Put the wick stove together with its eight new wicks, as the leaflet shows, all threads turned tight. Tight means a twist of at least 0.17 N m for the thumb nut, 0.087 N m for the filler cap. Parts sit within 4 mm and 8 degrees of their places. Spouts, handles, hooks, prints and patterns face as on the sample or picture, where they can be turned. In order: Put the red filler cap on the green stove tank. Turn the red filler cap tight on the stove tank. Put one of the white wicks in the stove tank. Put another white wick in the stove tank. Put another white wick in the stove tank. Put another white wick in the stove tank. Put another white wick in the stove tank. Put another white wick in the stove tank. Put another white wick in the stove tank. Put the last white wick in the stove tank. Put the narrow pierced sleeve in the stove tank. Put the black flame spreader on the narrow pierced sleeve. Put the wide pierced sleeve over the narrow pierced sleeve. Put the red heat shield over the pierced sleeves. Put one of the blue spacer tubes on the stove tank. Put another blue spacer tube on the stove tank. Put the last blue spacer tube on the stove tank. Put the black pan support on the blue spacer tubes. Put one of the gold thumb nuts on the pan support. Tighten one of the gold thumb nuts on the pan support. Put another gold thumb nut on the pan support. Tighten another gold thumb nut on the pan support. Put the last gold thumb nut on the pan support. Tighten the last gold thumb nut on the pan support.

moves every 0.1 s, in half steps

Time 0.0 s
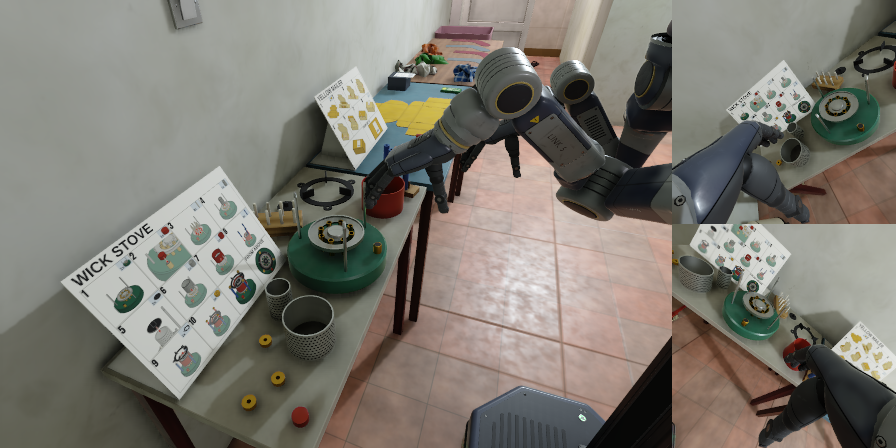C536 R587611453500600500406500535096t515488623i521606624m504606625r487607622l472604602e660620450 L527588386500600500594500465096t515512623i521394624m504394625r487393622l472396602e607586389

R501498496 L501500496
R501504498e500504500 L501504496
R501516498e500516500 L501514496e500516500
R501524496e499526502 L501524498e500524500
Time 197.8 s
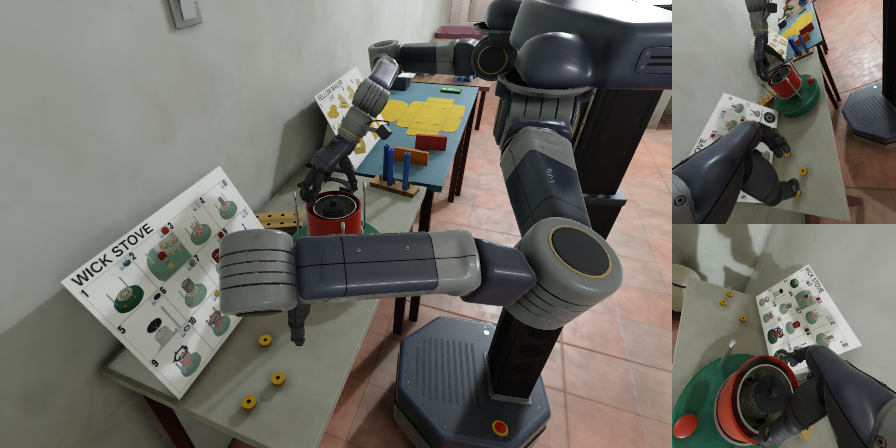C536 R492620446500600500411500454096t516487623i523606624m506607625r490540570l479539563e532566537 L482608340500600500507500400039t515480624i523427626m506426626r490460565l479461560e555570323

R504498501t499507502i500497501m500497500r500500496l500500496
R510486513500496500500t499517501i500489501m500489500
R519470527500490500500i500489501m500488500l500500499
R532468545500488500500t500511500i501488500m500488500
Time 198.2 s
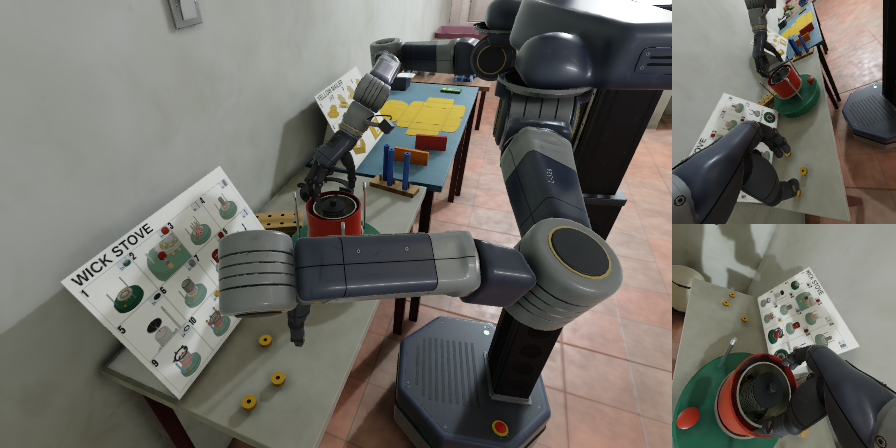C536 R494617449500600500413500450079t515502624i523596626m506597625r490540566l479539559e534564540 L482609339500600500507500400039t515480624i523427626m506426626r490460565l479461560e555570323

R541474559500488500500t500512500i501489500m500488500e547484561
R541484559500480500500t500514500i500489500m500488500e554486560
R536490551501470498500t500513500i500489500m500488500e555492556
R535494546501466498500t500510500i500489500m500488500e556494550
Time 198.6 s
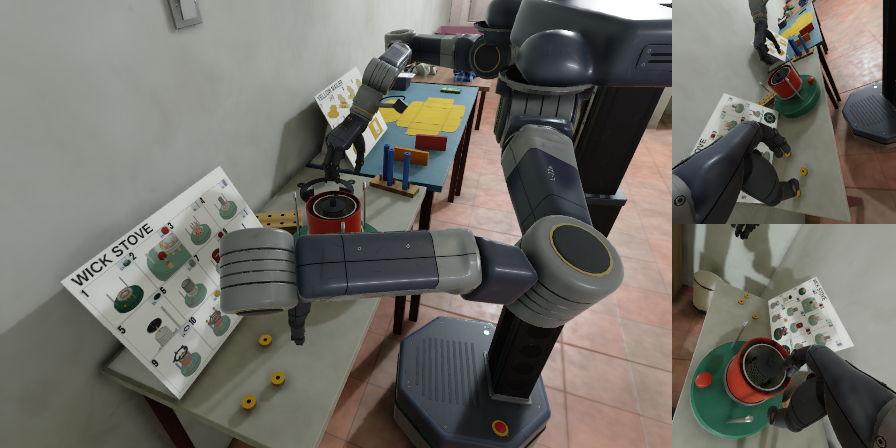C536 R502613461500600500422500437050t515517624i524582626m506582625r490540566l479539559e546562553 L483608340500600500507500400039t515480624i523427626m506426626r490460565l479461560e555570323

R535494548500466500500t500508500i500488500m500488500e562496550
R537494553500466500500t500501500i500498500m500499500e566498545
R541496559500464500500t501515496i499492498m500493498r500501498l500501498e573502544
R545496565500464500500t500502500i500496500m500496500r500501500l501500500e578514537
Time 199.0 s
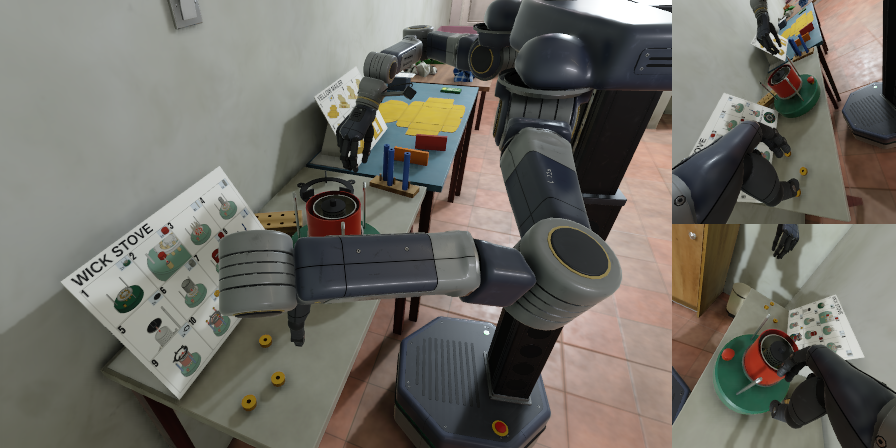C536 R509613471500600500439500421036t515523624i524573626m506574625r490540566l479539559e561561564 L482609340500600500507500400039t515480624i523427626m506426626r490460565l479461560e554571323

R546496568500464500500t501511498i499492499m500493499r500500499l501500499e580522532
R550498569500464500500t500495502i500501501m500501501r500500501l500500501e582524526
R553500573501464498500t500495501i500501500m500501501l500500501e579524518
R552500574501464498500e577522513
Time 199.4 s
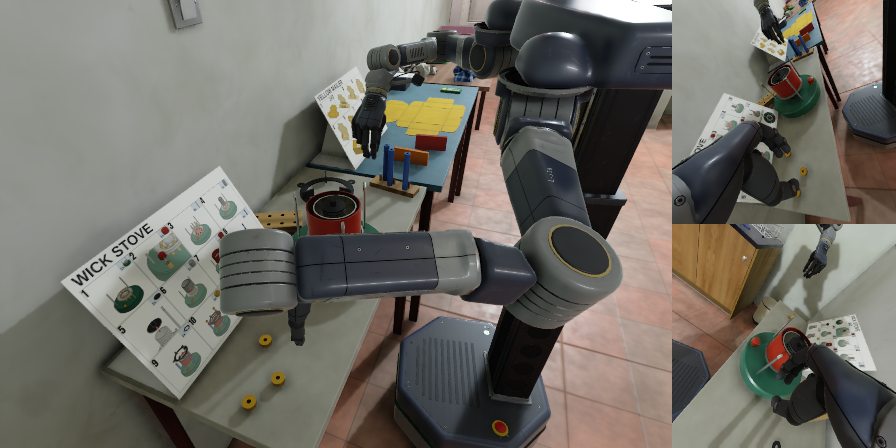C536 R520612486500600500462499407024t515529624i523568625m506569625r490540566l479539559e580566570 L482608340500600500507500400039t515480624i523427626m506426626r490460565l479461560e554570323

R550502574500464500500e572516509
R549504571502464501500
R546506568503464499500
R542508562501462498500
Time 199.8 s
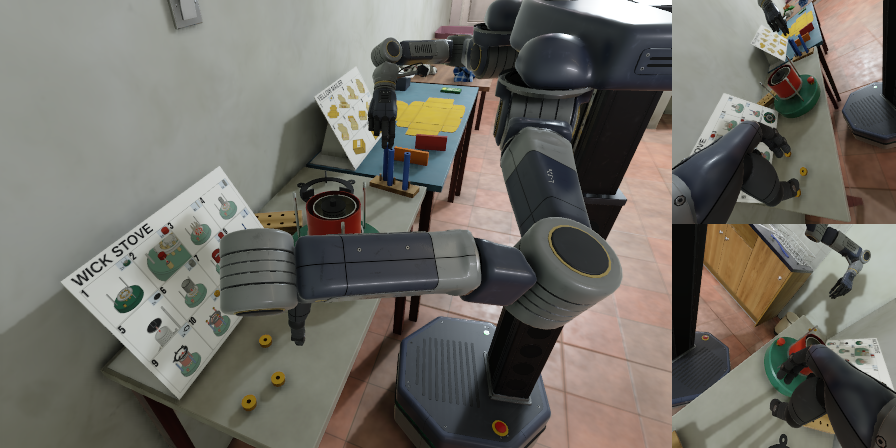C536 R532612503499600499492499400029t515525624i523569625m506569626r490540566l479539560e595570571 L483608340500600500507500400039t515480624i523427626m506426626r490460565l479461560e554571323

R541508559501464498500
R538510556503464499500e520496499
R535512553503464499500e511490500
R533514547503468499500
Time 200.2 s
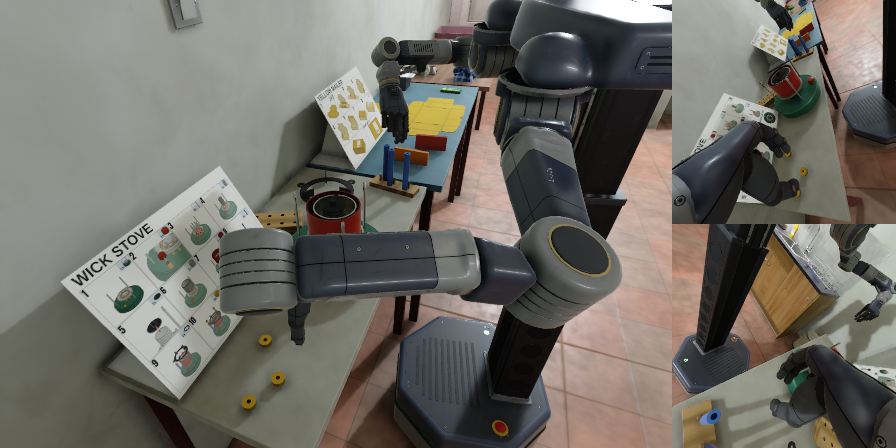C536 R539614514499600499516499401029t515525624i523569625m506569626r490540566l479539560e601571570 L482608340500600500507500400039t515480624i523427626m506426626r490460565l479461560e554570323

R533518547503470499500
R537530553501474498500
R541544559500476500500e533508494
R534550546500480500500
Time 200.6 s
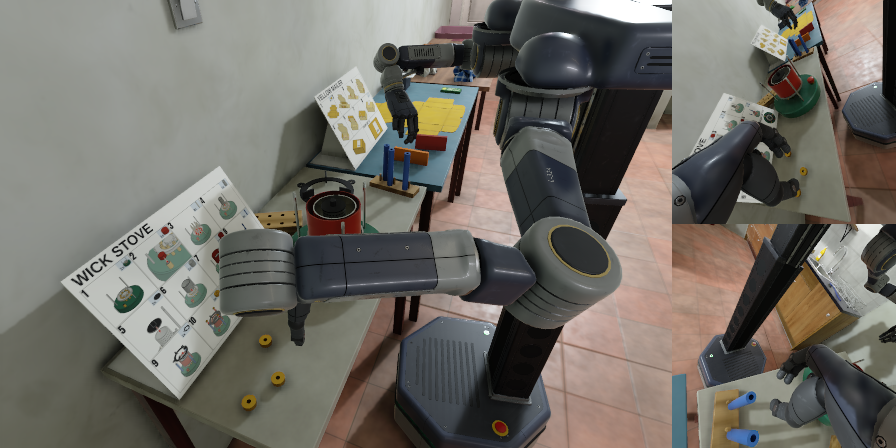C536 R548621527500600499539499408029t515525624i523569625m506569626r490540566l479539560e607572569 L482608340500600500507500400039t515480624i523427626m506426626r490460565l479461560e554570323

R520548525500484500500
R507530509502490501500
R501510503
hold
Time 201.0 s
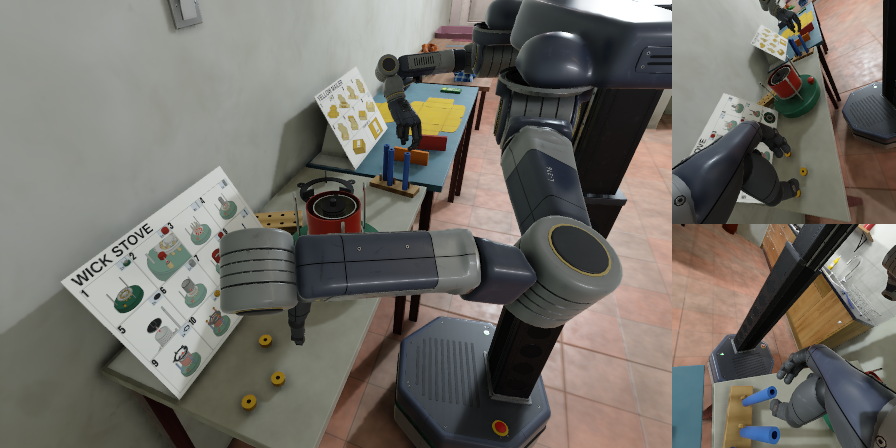C536 R550628530500600500547500412029t515525624i523569625m506569626r490540566l479539560e608575568 L482608340500600500507500400039t515480624i523427626m506426626r490460565l479461560e554570323

hold
hold
R504516500
R504534500
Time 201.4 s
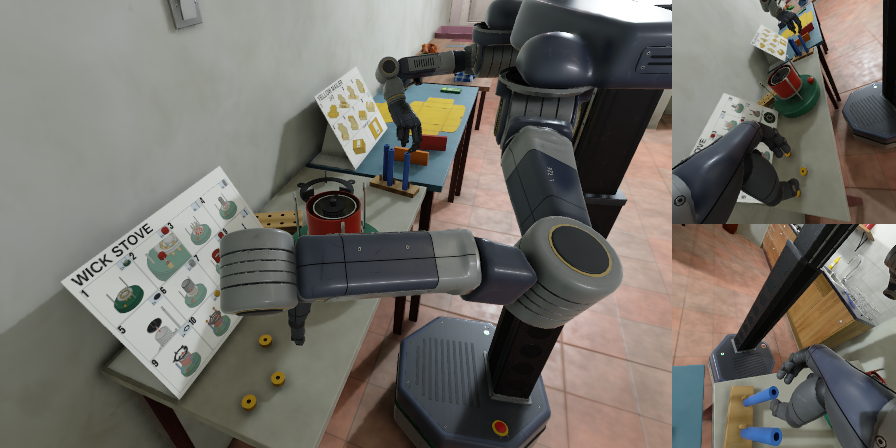C536 R551631530500600500547500412029t515525624i523569625m506569626r490540566l479539560e608576568 L483608340500600500507500400039t515480624i523427626m506426626r490460565l479461560e554570323

R502538501
R502536501e495514496
R503534499e494508498
R503530499
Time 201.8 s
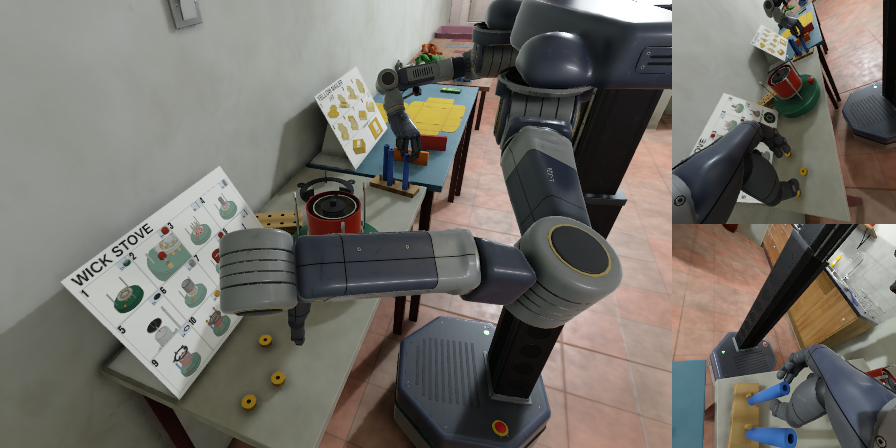C536 R551639530500600500546500411029t515525624i523569625m506569626r490540566l479539560e608579567 L482608340500600500507500400039t515480624i523427626m506426626r490460565l479461560e554570323

R502518501
hold
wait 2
Rt500505500i500496500m500494500
hold
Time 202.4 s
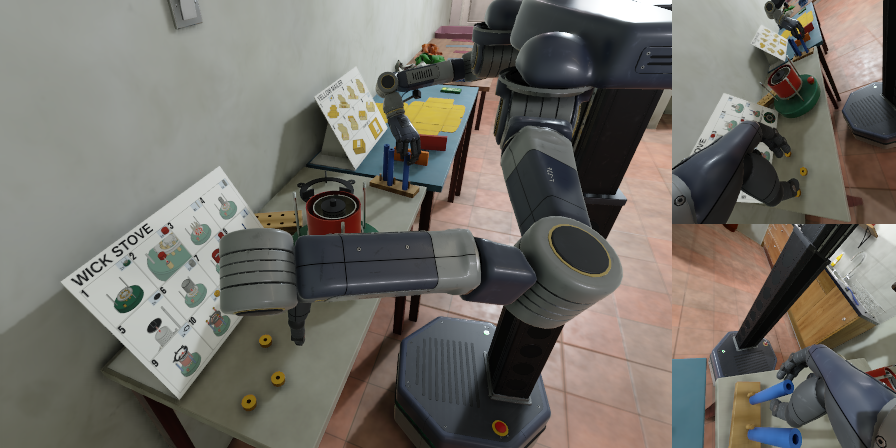C536 R551641530500600500546500411027t515526624i523568625m506568626r490540566l479539560e608580567 L482608340500600500507500400039t515480624i523427626m506426626r490460565l479461560e554570323

Rt500505500i500496500m500494499
Rt500504500i500496500m500494499
Rt500504500i500496500m500495500
Rt500504500i500496500m500496500
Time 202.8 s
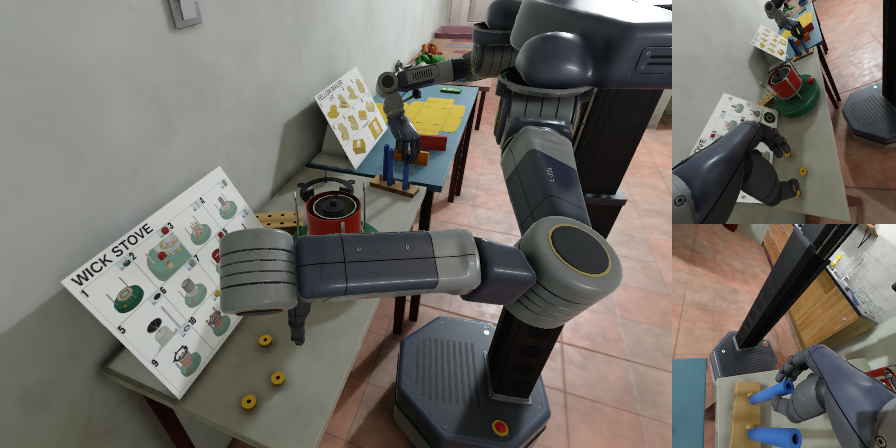C536 R551641530500600500546500411015t515531625i523562625m506561625r490540566l479539560e608580567 L482608340500600500507500400039t515480624i523427626m506426626r490460565l479461560e554570323

Rt500499500i500496500m500501500
Ri500496500
Rt500505499i500500499m500498499
Rt501511497i500499499m500495498r500500498l500500499
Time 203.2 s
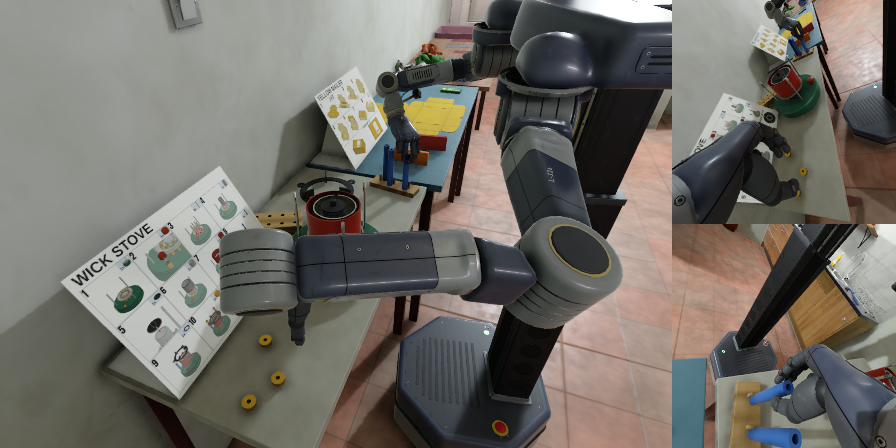C536 R551641530500600500546500411015t515530625i524559625m506561625r490540566l479539560e608580567 L482608340500600500507500400039t515480624i523427626m506426626r490460565l479461560e554570323

Rt501511497m500495498r500500497l501500497
Rt501510497i499496499m499494498r500500497
R503488499i499495499r500500497l501500497
R503468499t500510498r500500497
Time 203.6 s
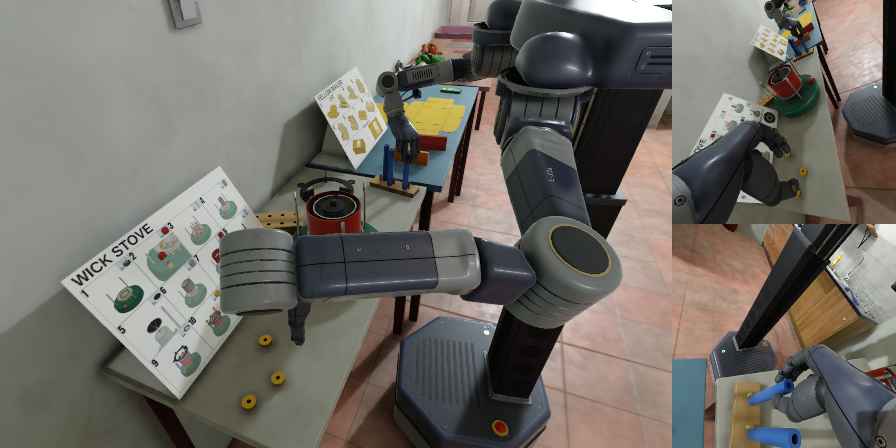C536 R551640530500600500546500411012t516533624i524560625m506560625r490540563l479539556e608580567 L482608340500600500507500400039t515480624i523427626m506426626r490460565l479461560e554570323

R498450493m500494498r500500497l500500498
R491442479t500511497r500500497l500500498
R481442462500502500500t500513496i499495498m500493497l500500498e466480510
R469442443500504500500t501514496i499494498m500492497r500501497l500501498e448480512
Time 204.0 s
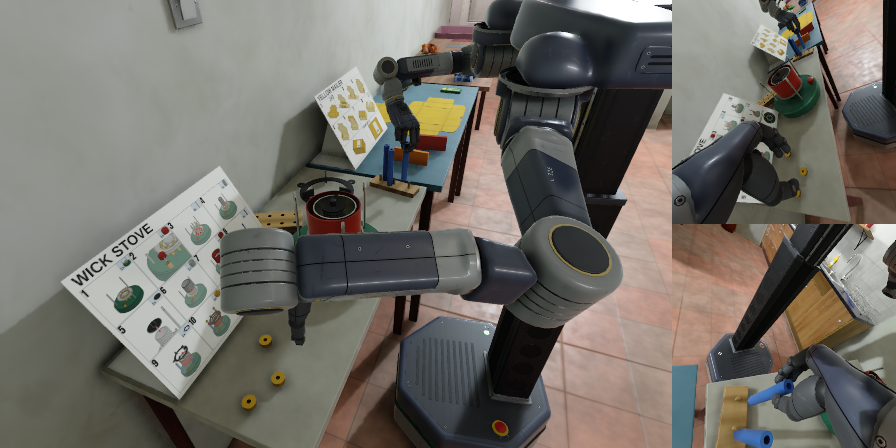C536 R548628525500600500546500411012t515533625i524560625m506560626r491540559l479539554e605576569 L483608340500600500507500400039t515480624i523427626m506426626r490460565l479461560e554570323

R461444429500506500500l500501498e434484508
R459448424498506499500t501514495e427486505
R461450424498506499500m499491496r499501499l500501499e422482501
R461452424500508500500e420482496
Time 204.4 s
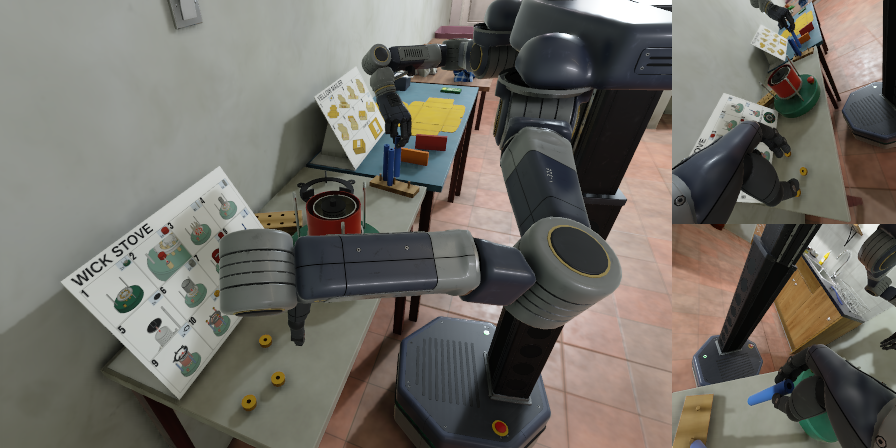C536 R539616509500600500542500409011t516533624i524560625m506560626r490541557l479540552e589572570 L482609340500600500507500400039t515480624i523427626m506426626r490460565l479461560e554571323

R458452426499508502500e416478488
R458452426499506502500r500501499l500501499e414476483
R459452424500506500500e414474479
R459452424498506499500e418474474
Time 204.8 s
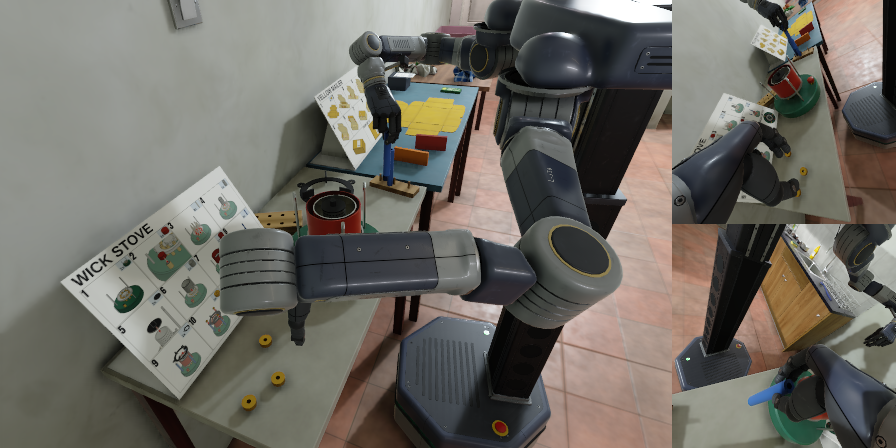C536 R529605492500600501537501407011t516533624i524560625m506560626r490542556l478542551e569566567 L482608340500600500507500400039t515480624i523427626m506426626r490460565l479461560e554570323

R459452424497506501500e419468466
R458454426499506502500e421468460
R459454424499506502500e425466455
R459454424499508502500e429466451
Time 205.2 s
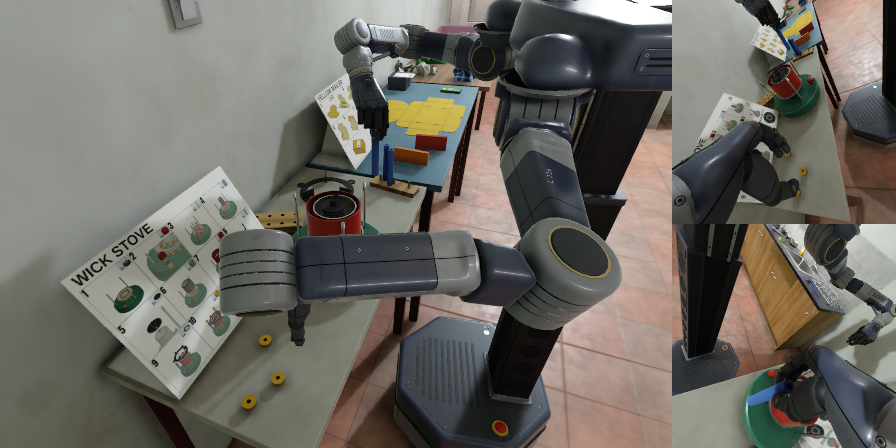C536 R519595474500600500533500406011t516533624i524560625m506560626r490542556l478542551e551558558 L482609340500600500507500400039t515480624i523427626m506426626r490460565l479461560e555571323

R467466437e445472455
R478488457
R488500476
Rt500513496r500501500
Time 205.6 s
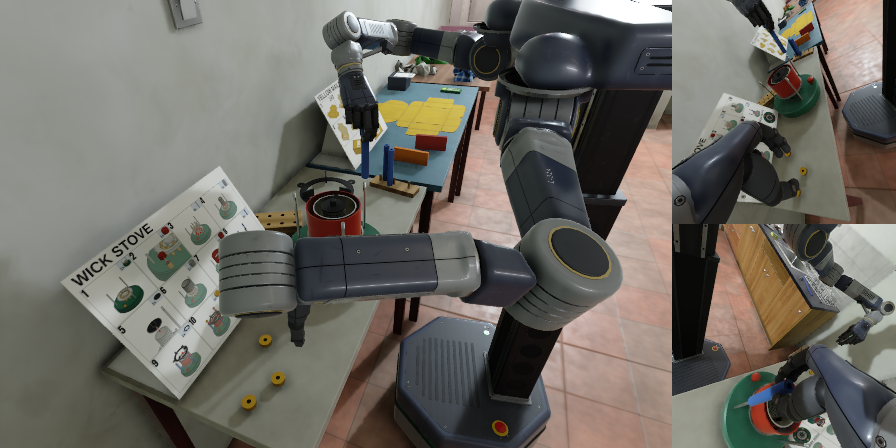C536 R513591463500600500531500405011t516533624i524560625m506560626r490542556l478542551e542555550 L482609339500600500507500400039t515480624i523427626m506426626r490460565l479461560e555570323

hold
hold
hold
hold
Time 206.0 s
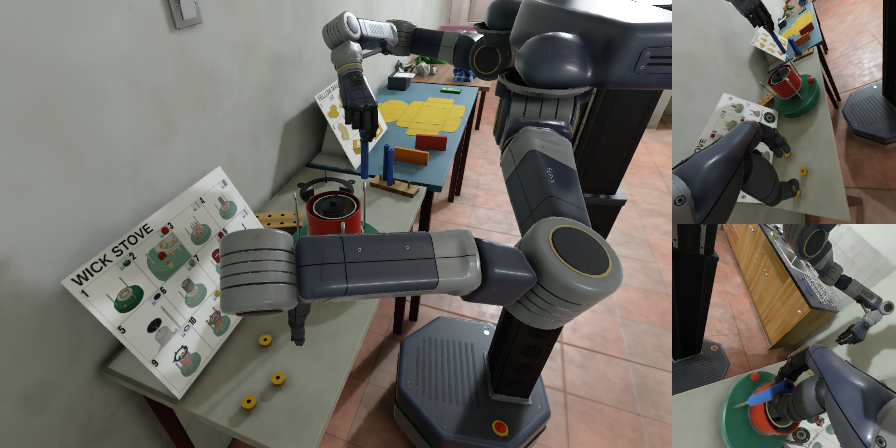C536 R513591463500600500531500405011t515533624i524560625m506560626r490543556l478542551e542555550 L482608340500600500507500400039t515480624i523427626m506426626r490460565l479461560e555570323

R501506498
R501512498
R502510501
R504508501
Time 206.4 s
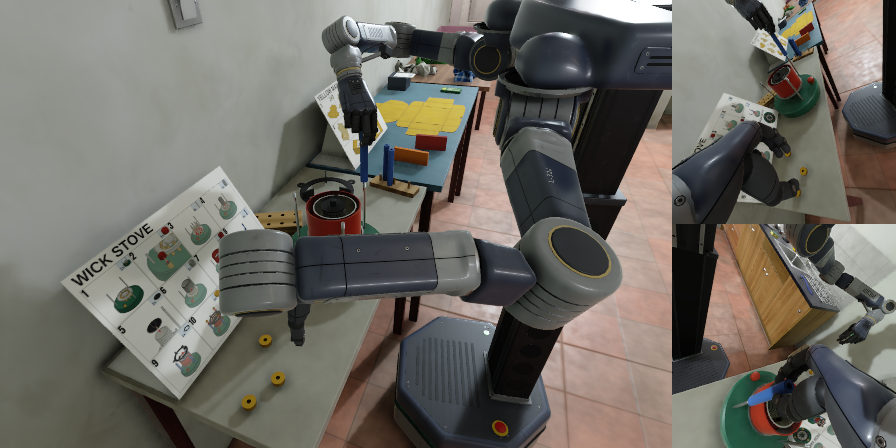C536 R512593463500600500531500405011t515533624i524559625m506560626r490543556l478542551e542556550 L482609340500600500507500400039t515480624i523427626m506426626r490460565l479461560e555570323

R504512501
R502516501
R501510503
hold
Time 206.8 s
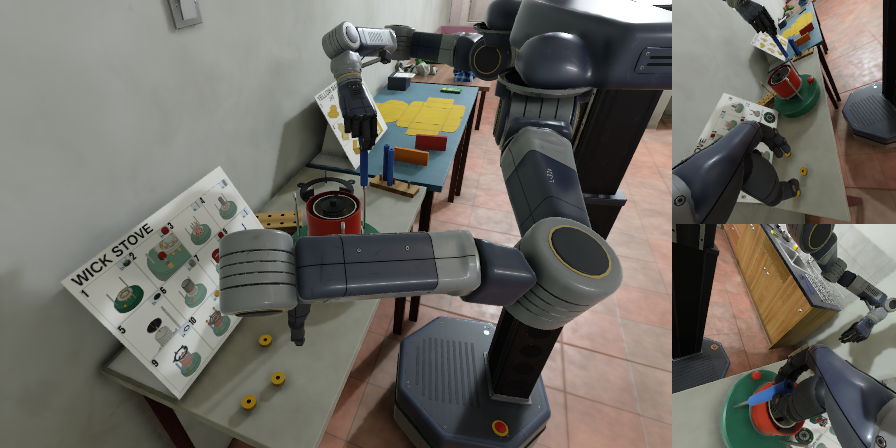C536 R512596463500600500531500405011t515533624i524559625m506560626r490543556l478542551e542558550 L482609340500600500507500400039t515480624i523427626m506426626r490460565l479461560e555570323

R504500501
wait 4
R504498501
hold
hold
R503510508496500500500t499512496i499494498m500490495
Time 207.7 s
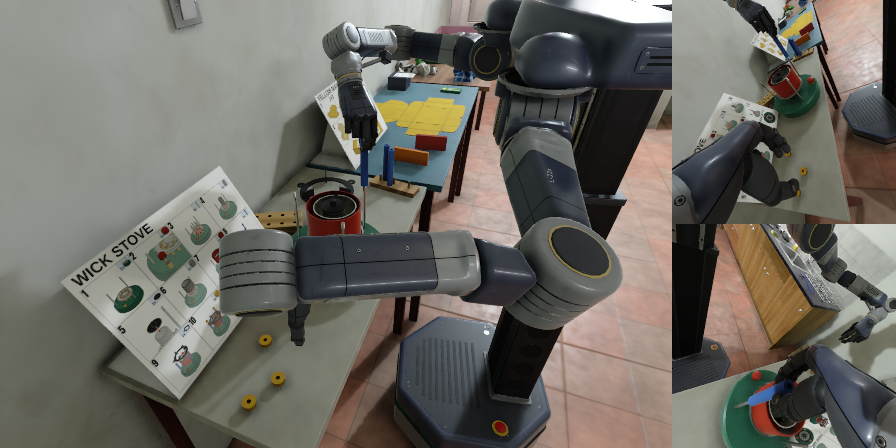C536 R512596463500600500531500405011t515533624i524559625m506560626r490543556l478542551e542558550 L482609340500600500507500400039t515480624i523427626m506426626r490460565l479461560e555570323

R504524510494500500500e513522511
R503540508496502500500e512524509
R502550505e509528506
R502554501t501514496m500491496e503528499
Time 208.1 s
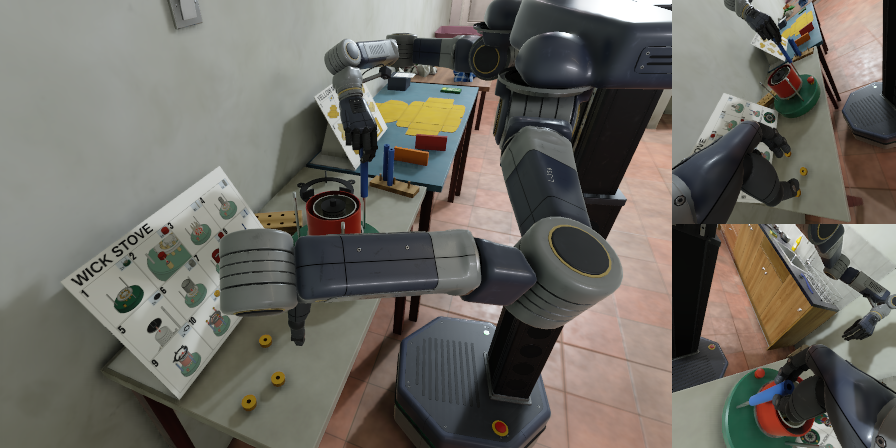C536 R513606464500600497530497405011t514532624i523558625m506559625r490543556l478542551e545563552 L482609340500600500507500400039t515480624i523427626m506426626r490460565l479461560e555570323

R502556501e501528496
R502556501e503530497
R501556503e505530498
R503556503e505528498
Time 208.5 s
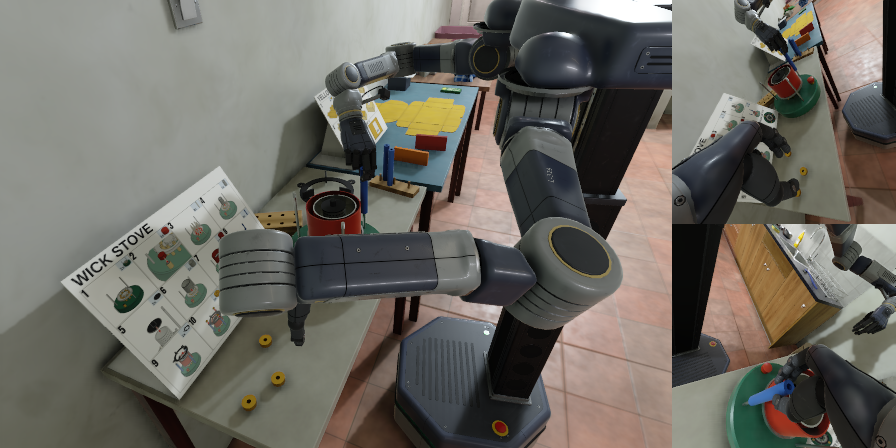C536 R512619464500600497530497405012t515532624i523558625m506559625r490543556l478542551e546570552 L482608340500600500507500400039t515480624i523427626m506426626r490460565l479461560e555570323

R503554503e505528498
R504548501e504528495
R502542501e502522494
R502532501e501514496
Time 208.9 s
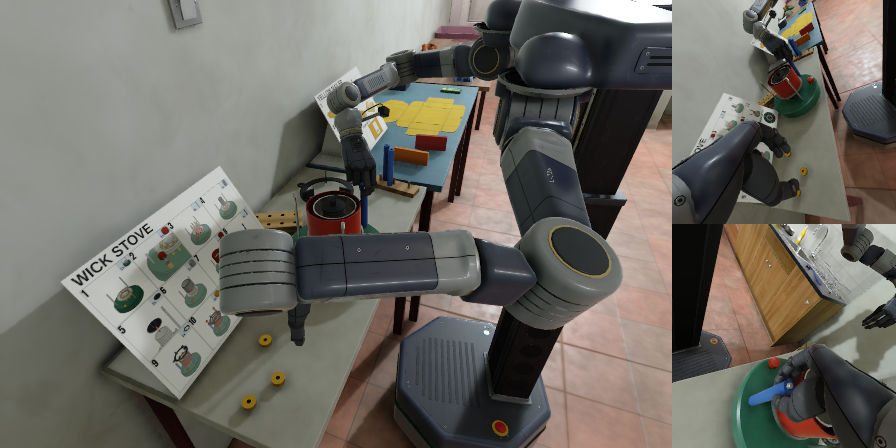C536 R512630464500600497530497405012t515532624i523558625m506559625r490543556l478542551e547576551 L482608340500600500507500400039t515480624i523427626m506426626r490460565l479461560e555570323

R502520501
R503510503
hold
hold
hold
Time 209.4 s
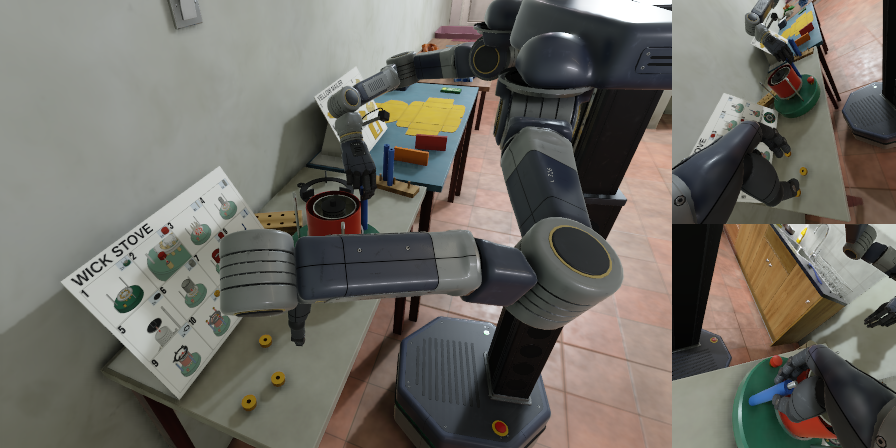C536 R512632464499600497530497405011t515532624i523558625m506559625r490543556l478542551e547577551 L482609340500600500507500400039t515480624i523427626m506426626r490460565l479461560e555570323

Rt501507498i499498499m500495498
R502498501t500499500i500499500m500499500
Rt500498500i500501500m500501500
R501494503t500498500i500503500m500503500
R503476503t500497500i500504500m500504500
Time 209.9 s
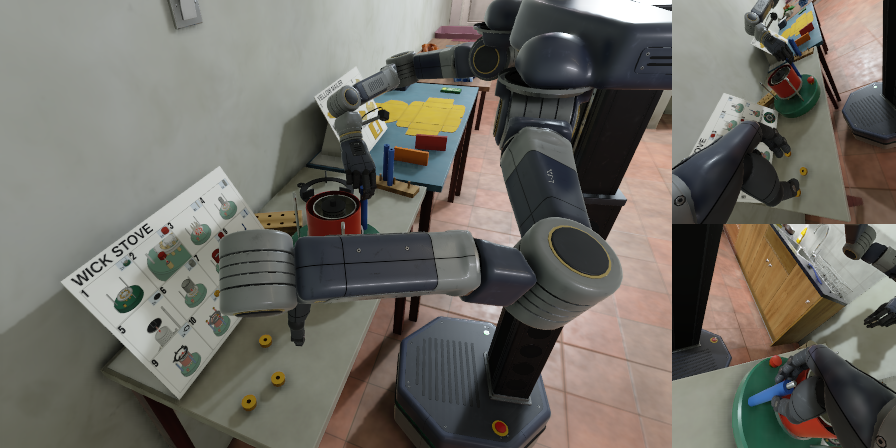C536 R512630464500600497530497405017t515530624i523561625m507562625r490543556l478542551e547577551 L482609340500600500507500400039t515480624i523427626m506426626r490460565l479461560e554570323

R504456501t500494500i500508500m500507500r500499502l500499501
R505438504500504500500t500495500m500506500r500500504l501497503e497468507
R506426511500508500500r500499504l500499504e503458514
R513422533500514500500r500497504l500499503e526458532
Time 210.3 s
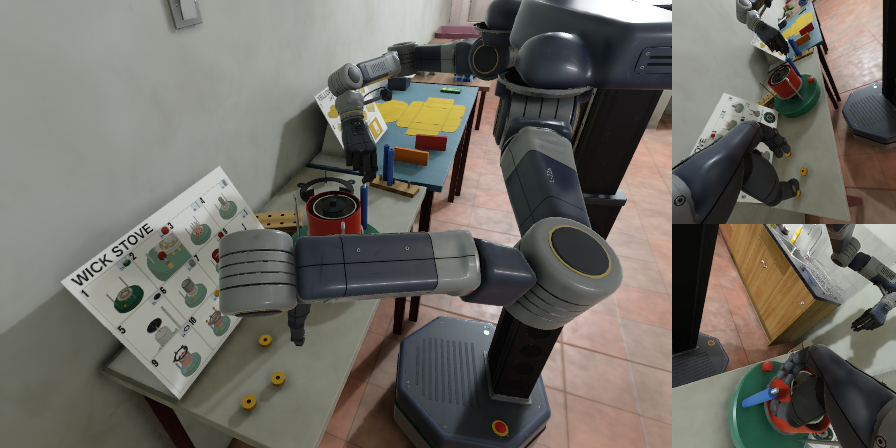C536 R513616466499600497526497403029t515525624i523568625m507569625r490542560l478540554e547570553 L482609340500600500507500400039t515480624i523427626m506426626r490460565l479461560e555570323

R522424554500518500500r500498504l501499505e549464545
R529438574501524498500i500501501r500499505e570474551
R533456586501528498500l501500504e590478555
R534472593500530500500e605488550
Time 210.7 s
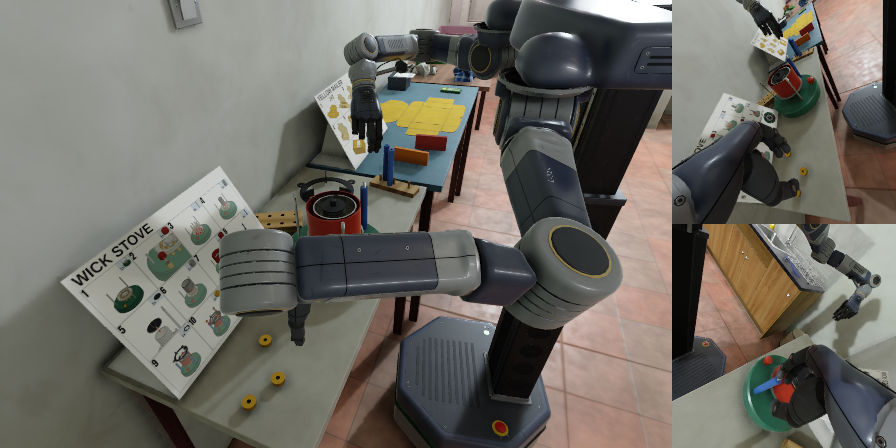C536 R519604483499600497506498400030t515524624i524569626m507569625r490540565l479539559e563563565 L482609340500600500507500400039t515480624i523427626m506426626r490460565l479461560e555570323

R533482595501528498500e609498541
R535490596501526498500e607502527
R535496598503524499500e609506519
R535502598503522499500e606508510
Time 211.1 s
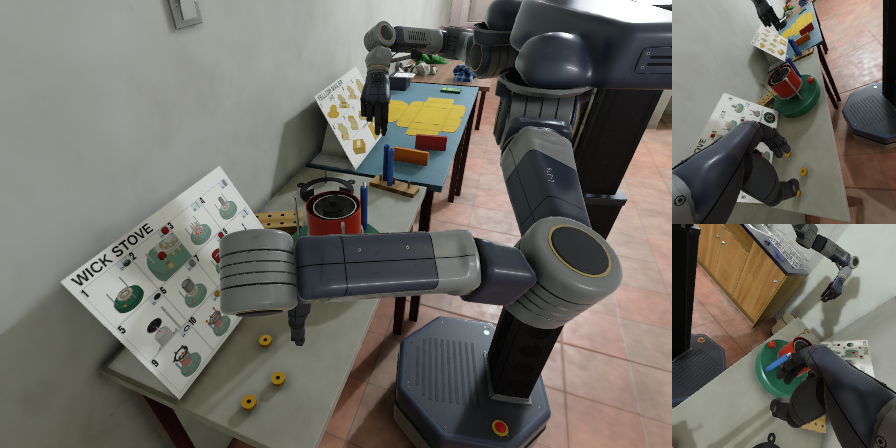C536 R527602504499600499486498401030t515524624i524569626m507569625r490540566l479539560e589564571 L482609340500600500507500400039t515480624i523427626m506426626r490460565l479461560e554570323

R535508596501524498500e603510500
R535518596501526498500e598514491
R534526593503528499500e592516485
R532540588503528499500e583520479
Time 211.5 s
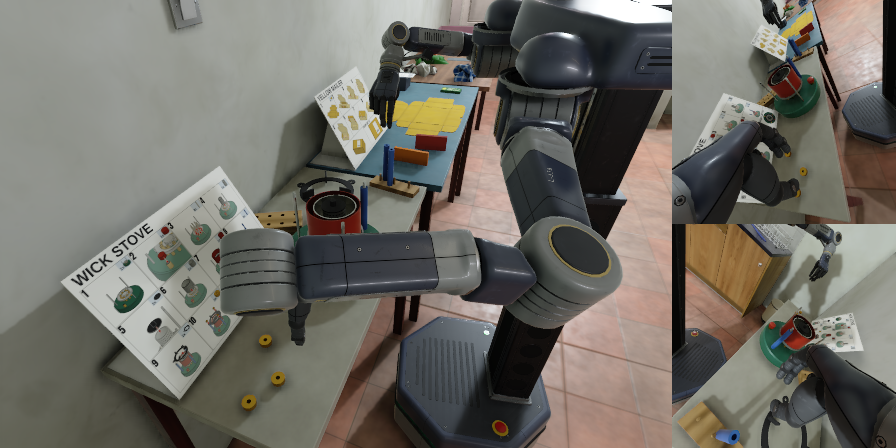C536 R534607525499600499466499406030t515524624i524569626m507569625r490540566l479539560e611567569 L483608340500600500507500400039t515480624i523427626m506426626r490460565l479461560e554570323

R529554578503528499500e572526475
R523570563501524498500e555536475
R517580545500520500500e537538476
R508572524502516501500e524530482
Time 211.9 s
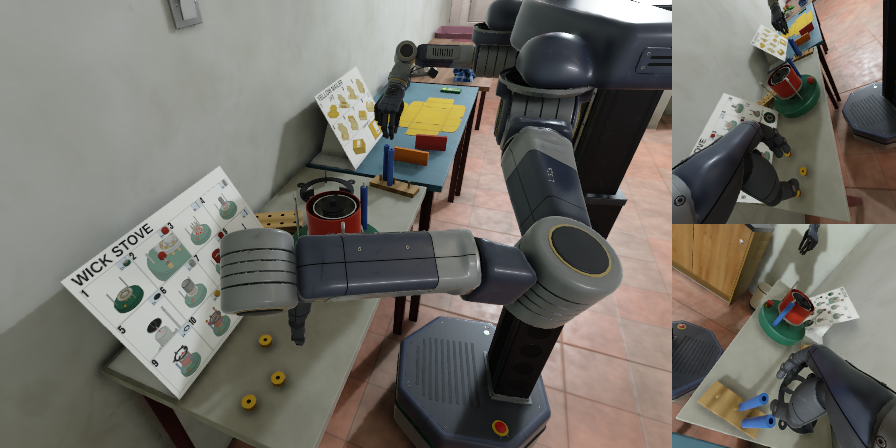C536 R539623538500600499450499414030t515524624i524569626m507569625r490540566l479539560e625575563 L483608340500600500507500400039t515480624i523427626m506426626r490460565l479461560e554570323

R505552509503510499500
R504528501
R502508501500502500500
hold
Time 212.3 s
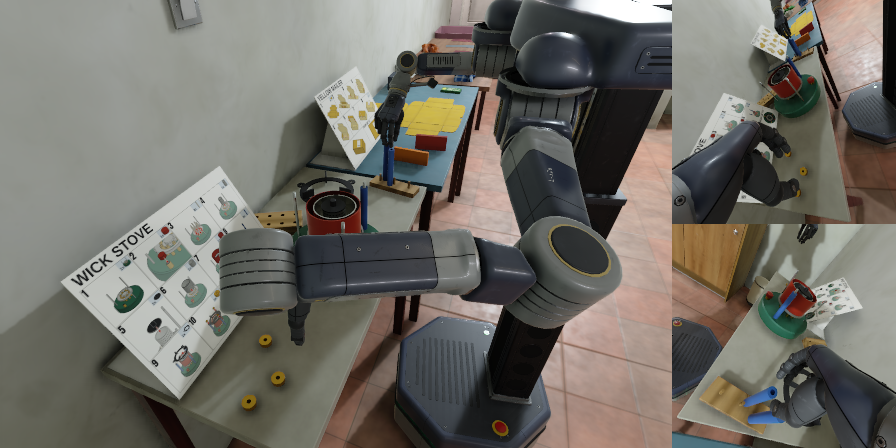C536 R539628538500600500447500415030t515524624i524569626m507569625r490540566l479539560e626578562 L482608340500600500507500400039t515480624i523427626m506426626r490460565l479461560e554570323

hold
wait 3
R501498498
hold
hold
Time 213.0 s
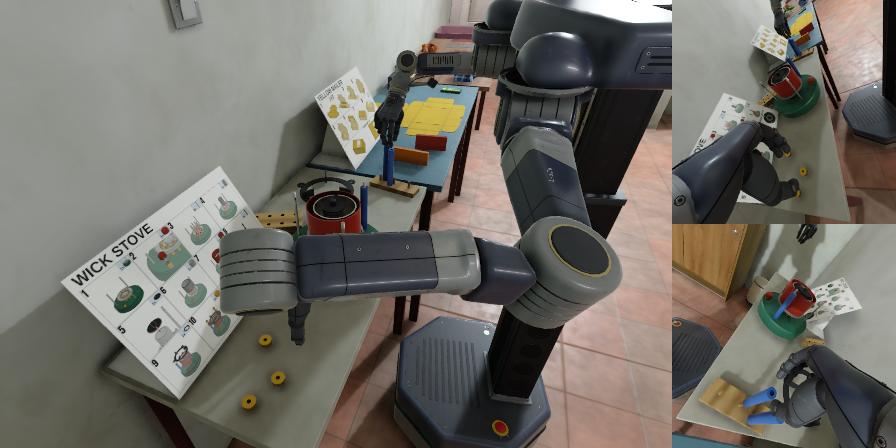C536 R539628538500600500447500415030t515524624i524569626m507569625r490540566l479539560e626578562 L482608340500600500507500400039t515480624i523427626m506426626r490460565l479461560e554570323

R502500501
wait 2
Re497530490
Re495560479
Re491568475
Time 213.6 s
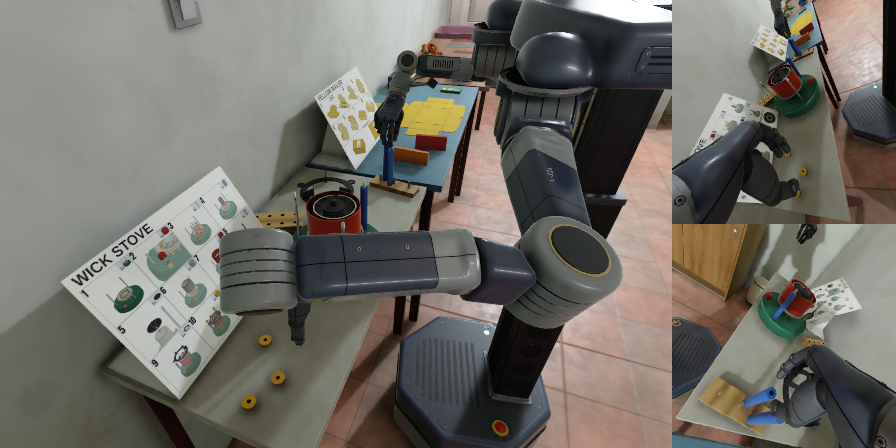C536 R539628538500600499447500415030t515524624i524569626m507569625r490540566l479539560e626585559 L482608340500600500507500400039t515480624i523427626m506426626r490460565l479461560e554570323

Re487564473
Re481562471
Re478560470
Re479552472
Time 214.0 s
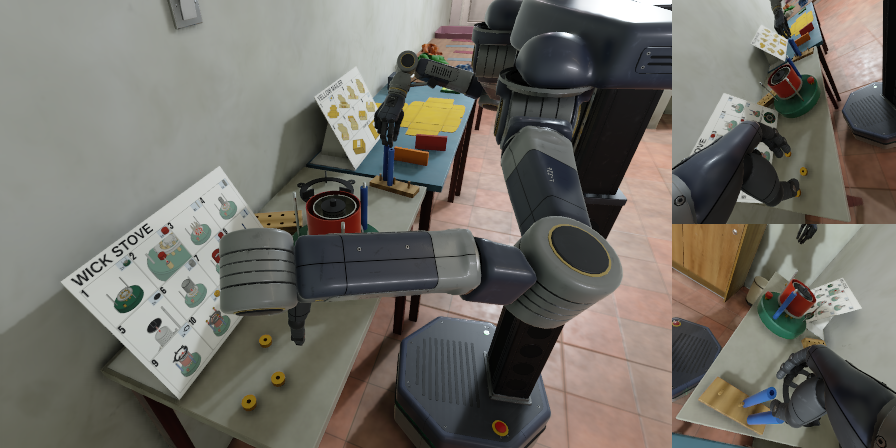C536 R539628538500600499447500415030t515524624i524569626m507569625r490540566l479539560e622599553 L482608340500600500507500400039t515480624i523427626m506426626r490460565l479461560e554570323

hold
hold
hold
R502518501
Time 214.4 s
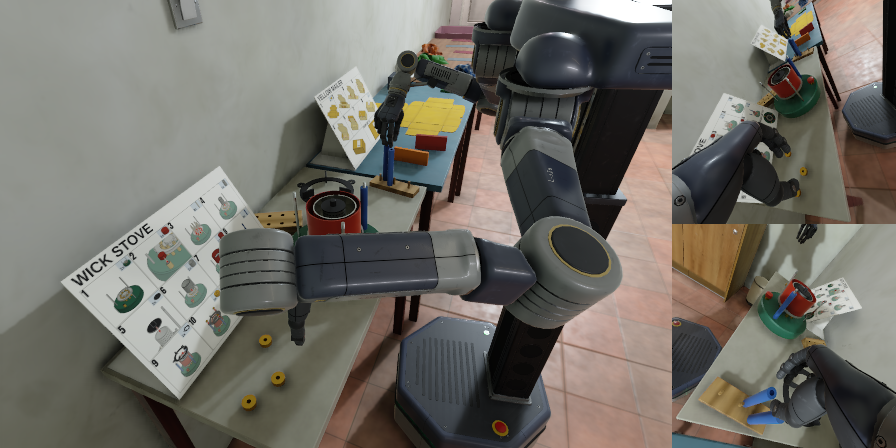C536 R539629538500600500447500415030t515524624i524569626m507569625r490540566l479539560e620602551 L482608340500600500507500400039t515480624i523427626m506426626r490460565l479461560e554570323

R502534501
R502538501
R503536499
R503534499
